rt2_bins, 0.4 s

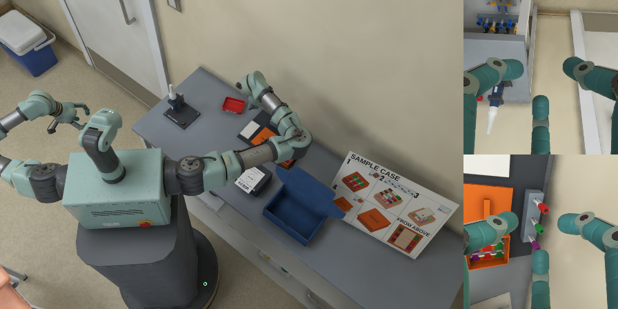R 490 -501 227, 32 -24 -92, 40 -84 36, 41, tips 0 -32 147, 23 13 147, -23 13 147. L 460 254 208, 31 -32 -89, 23 94 -25, 41, tips 0 32 147, 23 -13 147, -23 -13 147. Base. Camera -481 -303 1533, 49 -3 -87, -6 -100 1

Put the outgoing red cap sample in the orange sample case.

0 141 102 89 106 139 145 220 128 135 125 118 123 123 137 123 123 111 119 117 118 152 125 221 128 119 124 118 134 123 138 134 123 128 128 128
